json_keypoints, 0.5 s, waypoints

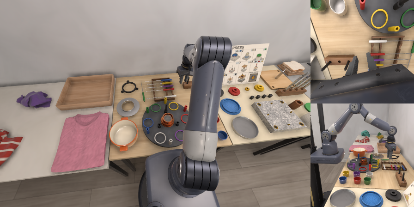R 615 -124 153, 0 1 -100, -26 97 1, 28. Base. Head -7 54. Camera 14 144 765, 58 -7 -81, -12 -99 0
{"arm": {"points": [615.3, -124.6, 273.2, 621.3, -146.8, 153.0, 608.8, -100.6, 153.4]}, "base": [0.0, 0.0, 0.000], "head": [-0.120, 0.950]}

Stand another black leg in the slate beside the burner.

{"arm": {"points": [695.5, -199.4, 250.9, 702.1, -222.0, 130.9, 689.6, -175.9, 131.0]}}
